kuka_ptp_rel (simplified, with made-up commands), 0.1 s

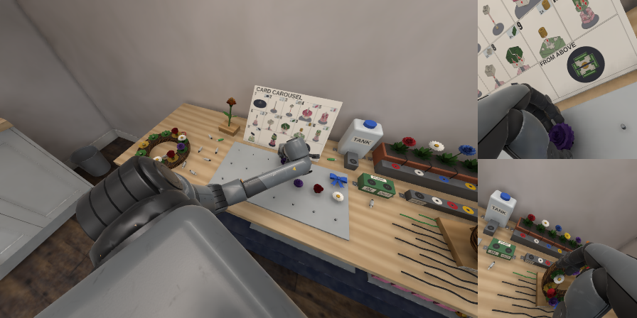R joints 29 79 2 127 74 -93 43, 520 -312 419, 0 0 -100, 100 0 0, 96, tips 17 -13 122, 29 106 123, 6 107 125, -18 107 121. L joints 20 13 -20 84 -14 -81 65, 622 247 40, 0 0 -100, -76 -65 0, 35, tips 16 -22 123, 26 -74 124, 6 -72 124, -13 -40 58. Torso joints 719. Base. Head 45 50. Camera 105 54 649, 46 46 -76, 71 -71 0

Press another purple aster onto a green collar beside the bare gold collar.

L: PTP_REL {A1 0.07, A2 0.09, A3 0.33, A4 1.14, A5 0.16, A6 -1.07, A7 -0.60}
L: GRIP(19.8)
L: SET_ring({ring_x -0.1, ring_y -1.0, ring_z -0.6})
